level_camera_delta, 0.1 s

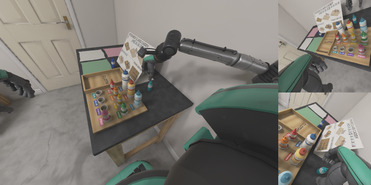R 65 296 429, 2 100 0, -40 1 92, 48, tips 15 15 125, 21 78 126, 4 78 126, -13 80 122, -28 81 109. L -348 240 176, 0 100 1, -18 1 -98, 42, tips 15 -18 125, 22 -75 126, 4 -75 125, -12 -75 122, -28 -78 109. Base. Head -35 40. Camera 486, 5 71 70, 100 -7 0

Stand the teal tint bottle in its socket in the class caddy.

R526512538500502501501t500500500i500500500m500500500r500500500l500500500 L500500500t500500500i500500500m500500500r500500500l500500500 B500500500
